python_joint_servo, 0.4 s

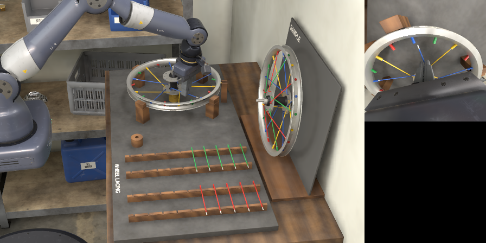R joints -9 57 56 7 71 55, 618 116 94, -10 11 -99, -75 -66 0, 1. Torso joints 542. Base. Camera 334 -1432 1036, 14 82 -56, 98 -17 0
arm.servo_j([-0.157, 1.001, 0.985, 0.128, 1.236, 0.955])
arm.gripper.move(0.001)
torso.move(0.542)
base.move(0.000, 0.000, 0.000)

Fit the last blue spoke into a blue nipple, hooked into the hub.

arm.servo_j([-0.160, 1.016, 0.961, 0.111, 1.239, 0.965])
arm.gripper.move(0.000)
